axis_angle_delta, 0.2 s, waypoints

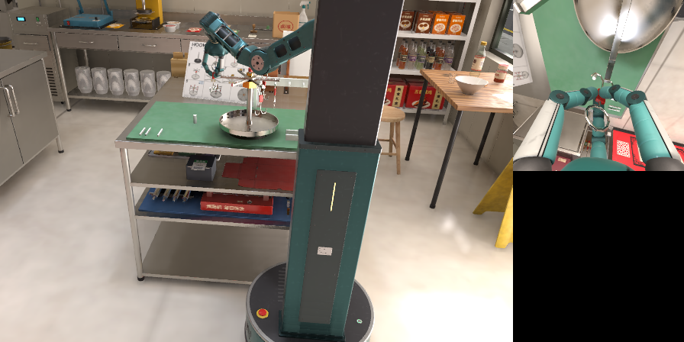R 446 460 1060, 16 13 -98, -92 37 -10, 4, tips 0 -10 150, 9 5 150, -9 5 150. Base. Camera -1245 185 1558, 87 4 -49, 7 -100 4

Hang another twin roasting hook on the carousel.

position: -0.3 0.3 -4.0; rotation: -0.21 0.18 0.96 11.5; gripper: 0.0; thumb: 0.0 0.4 -0.3; index: -1.0 -0.4 -0.5; middle: 1.1 -0.4 -0.6
base: 0.0 0.0 0.0
